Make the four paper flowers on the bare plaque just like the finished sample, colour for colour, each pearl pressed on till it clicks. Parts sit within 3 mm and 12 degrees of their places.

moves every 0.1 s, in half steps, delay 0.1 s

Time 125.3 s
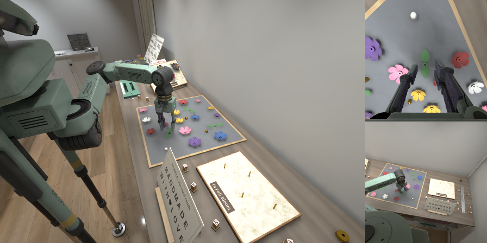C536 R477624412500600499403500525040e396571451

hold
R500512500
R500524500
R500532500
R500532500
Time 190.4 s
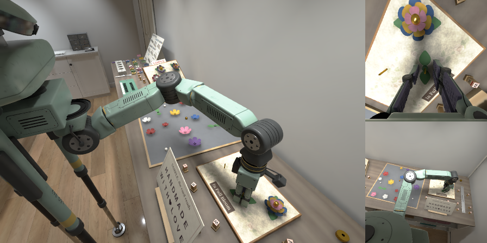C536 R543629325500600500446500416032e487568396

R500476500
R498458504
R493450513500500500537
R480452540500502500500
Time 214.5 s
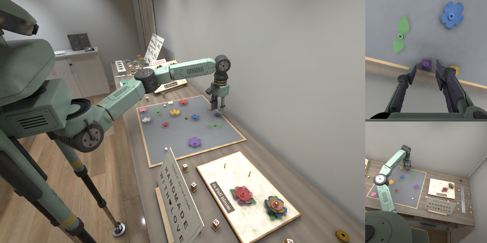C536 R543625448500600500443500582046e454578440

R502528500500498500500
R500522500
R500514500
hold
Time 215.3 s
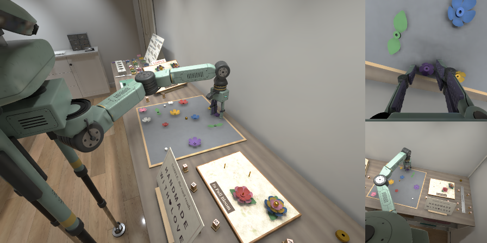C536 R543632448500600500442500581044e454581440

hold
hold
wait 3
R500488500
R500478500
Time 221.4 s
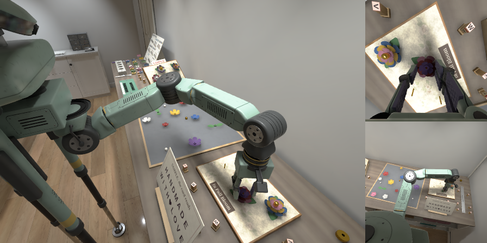C536 R544624325500600500400500509042e487568395

hold
R500488500
R496476504500500500488
R480466516500502500500
R461464535
R439472557500504500500
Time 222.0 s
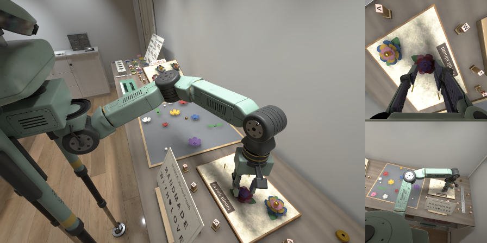C536 R542620327500600500400500509035e486566397

R425486574500506500500e442476587
R418498583500506500500
R414502587500506502500
R414502585500508502500
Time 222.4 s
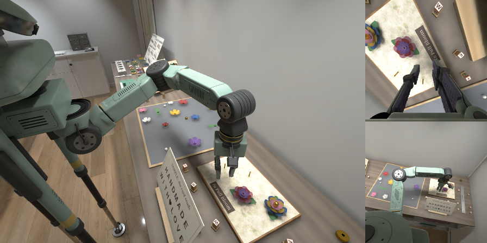C536 R528616340501600500401501513030e474561414

R412504588500508502500
R414502587500506502500
R412504584500506502500
R410504580500508502500
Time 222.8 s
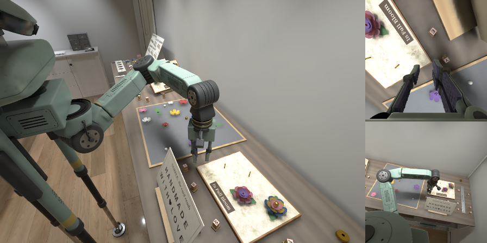C536 R510617358501600500402501518030e457561432

R404504580502508502500
R405504574502506504500
R403508568500506504500
R415518555500506502500
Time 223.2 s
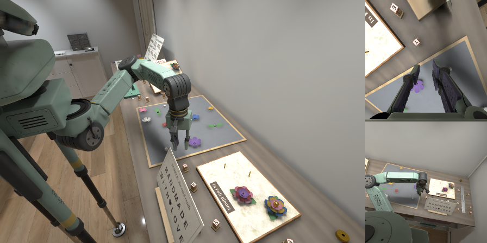C536 R492617374501600500403501523030e436565445

R430528540500506502500
R458532522
R483528511
R496516504
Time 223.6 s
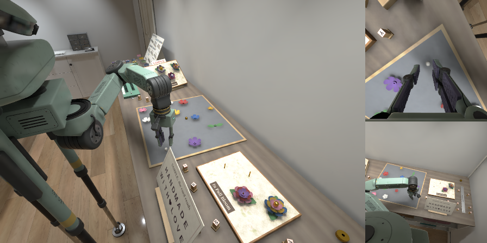C536 R477622382500600499403501526030e419572451

R500506500
hold
hold
R500510500
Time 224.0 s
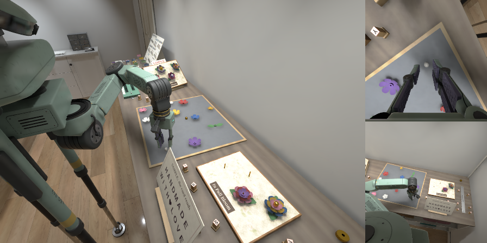C536 R477624383500600500403500526030e419573452

R500520500
R500528500
R500528500
R500522500
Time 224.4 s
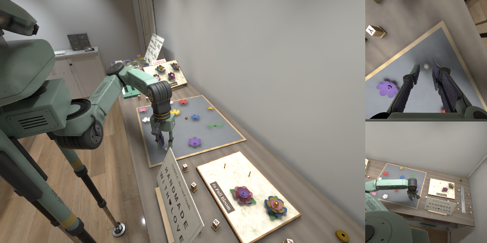C536 R477628383500600500403500526030e419574452

R500514500
hold
hold
hold
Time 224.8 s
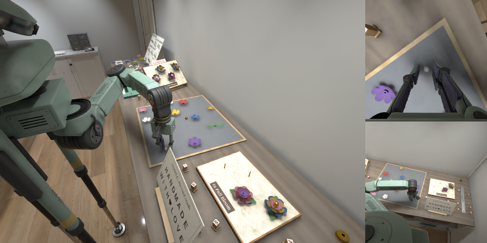C536 R477631383500600500403500526030e419576452

R500500500500500500470
hold
hold
hold
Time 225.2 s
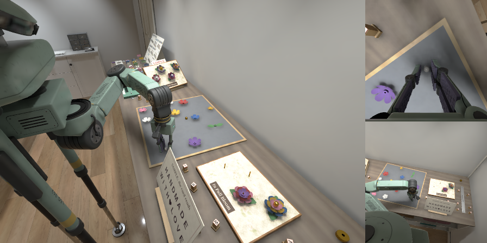C536 R477631383500600500403500526020e419576452

hold
hold
hold
hold
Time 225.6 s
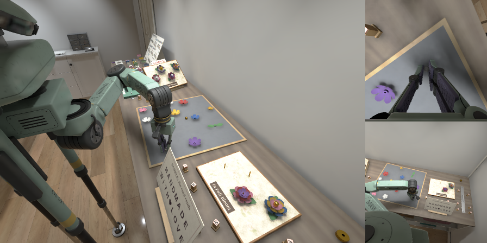C536 R477631383500600499403500526012e419576452

R500494500
R500484500
R500474500
R500470500
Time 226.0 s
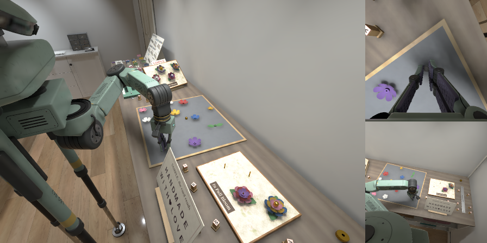C536 R477629383500600500403500526011e419575452

R502468500
R500472502
R500482500
hold
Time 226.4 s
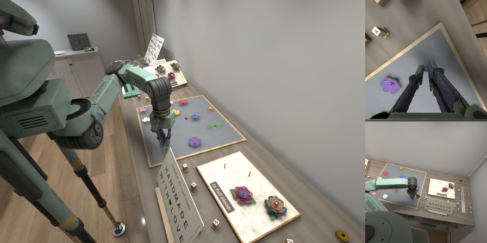C536 R477623383500600500403500526011e419572451

hold
hold
R510496499
R525492494
R548486484
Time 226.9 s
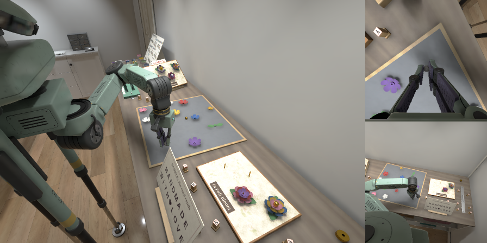C536 R477622383500600499403500526011e419572451

R567480474
R584476461502500498500
R595476448
R594482436
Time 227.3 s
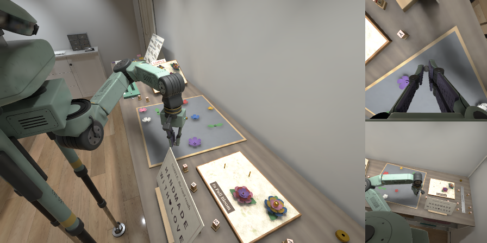C536 R490618378499600500403499526011e433568447

R591488428
R587494422
R584500415
R580502413
